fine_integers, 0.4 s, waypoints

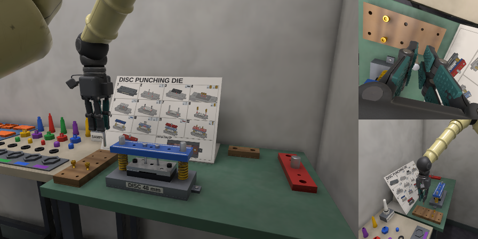R 659 -125 932, 0 1 -100, 98 -21 0, 13. Base. Camera 21 -428 1114, 97 8 -24, 8 -100 0
65936,-12548,93173,-24368,-19693,-99,1299,0,0,0

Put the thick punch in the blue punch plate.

63091,-17282,98621,-24358,-19683,-32,0,-2,1,-2
